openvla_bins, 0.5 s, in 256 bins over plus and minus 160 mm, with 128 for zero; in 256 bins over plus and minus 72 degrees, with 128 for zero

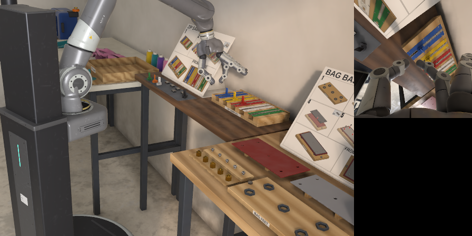R 168 -167 1663, 23 92 31, 95 -15 -28, 16, tips 0 -21 176, 30 120 161, 0 18 178, -30 124 157. Camera 1406, 5 -93 -37

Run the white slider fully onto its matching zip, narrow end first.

55 97 190 129 208 166 26 128 128 128 128 129 128 128 128 128 128 128 128
